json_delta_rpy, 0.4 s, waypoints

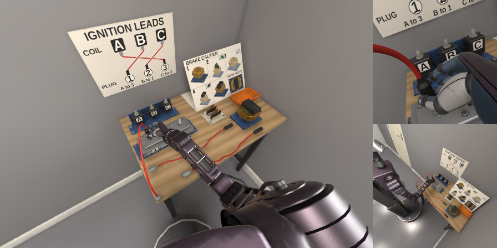R 553 -31 118, 37 77 -53, 90 -43 1, 15, tips 18 22 105, 23 52 106, 2 48 104, -8 36 47, -18 35 42. Base. Head -23 51. Camera 121 -32 675, 57 -25 -78, -40 -92 0

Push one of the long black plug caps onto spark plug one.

{"arm": {"position": {"x": -0.3, "y": 5.1, "z": 9.2}, "rotation": {"roll": 1.5, "pitch": -0.7, "yaw": 0.0}, "grip": 0.42, "thumb": {"thumb_x": -4.7, "thumb_y": -5.2, "thumb_z": -0.3}, "index": {"index_x": -1.4, "index_y": 11.3, "index_z": -1.1}, "middle": {"middle_x": 2.2, "middle_y": 16.1, "middle_z": 0.9}, "ring": {"ring_x": 0.0, "ring_y": -1.6, "ring_z": 4.6}, "little": {"little_x": 0.5, "little_y": -1.6, "little_z": 3.1}}, "base": {"forward": 0.0, "left": 0.1, "turn_left": 0.0}, "head": {"pan": 0.1, "tilt": -0.1}}
